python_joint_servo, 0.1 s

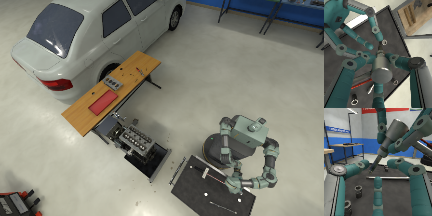R joints 97 -19 -139 105 56 -142 -45, 534 139 979, 95 26 15, 31 -83 -47, 40, tips 0 -28 147, 25 14 147, -24 14 147. L joints 110 5 -110 68 152 -137 16, 562 118 1031, -2 48 -87, 3 87 48, 14, tips 0 23 145, 11 -5 146, -9 -4 145. Torso joints 324. Base. Camera 827 -358 2515, -37 -34 -87, -56 83 -9
right.servo_j([1.687, -0.331, -2.432, 1.836, 0.981, -2.472, -0.791])
right.gripper.move(0.040)
right.move_thumb(0.000, -0.028, 0.147)
right.move_index(0.025, 0.014, 0.147)
right.move_middle(-0.024, 0.014, 0.147)
left.servo_j([1.925, 0.090, -1.915, 1.184, 2.651, -2.383, 0.279])
left.gripper.move(0.014)
left.move_thumb(0.000, 0.023, 0.145)
left.move_index(0.011, -0.005, 0.146)
left.move_middle(-0.009, -0.004, 0.145)
torso.move(0.324)
base.move(0.000, 0.000, 0.000)

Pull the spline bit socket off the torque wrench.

right.servo_j([1.708, -0.337, -2.438, 1.804, 0.933, -2.372, -0.837])
right.gripper.move(0.035)
right.move_thumb(0.000, -0.024, 0.146)
right.move_index(0.020, 0.011, 0.145)
right.move_middle(-0.019, 0.011, 0.145)
left.servo_j([1.925, 0.088, -1.917, 1.183, 2.655, -2.388, 0.277])
left.gripper.move(0.027)
left.move_thumb(-0.001, -0.012, 0.124)
left.move_index(-0.014, 0.020, 0.121)
left.move_middle(0.023, 0.018, 0.113)
